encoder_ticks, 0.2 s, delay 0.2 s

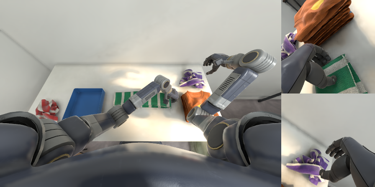R joints 35 35 3 103 24 -98 -25, 499 -405 233, 15 0 -99, 99 -1 15, 47, tips 15 16 124, 21 77 126, 4 77 125, -12 78 122, -27 80 109. L joints -36 37 -18 60 32 -71 -43, 379 -213 17, 0 9 -100, 4 99 9, 45, tips 15 -17 125, 21 -76 125, 4 -76 126, -13 -77 121, -27 -79 109. Torso joints 623. Base. Head 0 62. Camera 98 -2 665, 47 0 -88, 0 -100 0
2441,2448,2086,3216,2321,930,1762,47,15,16,124,21,77,126,4,77,125,-12,78,122,-27,80,109,1636,2465,1839,2725,2411,1245,1558,45,15,-17,125,21,-76,125,4,-76,126,-13,-77,121,-27,-79,109,623,0,0,2048,2047,2753

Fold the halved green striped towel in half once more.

2441,2449,2086,3215,2321,930,1762,46,15,15,125,21,77,126,4,76,125,-12,77,121,-27,80,109,1644,2455,1840,2739,2410,1239,1554,29,15,-25,125,21,-68,125,4,-68,126,-13,-68,121,-27,-72,109,623,0,0,2048,2047,2752
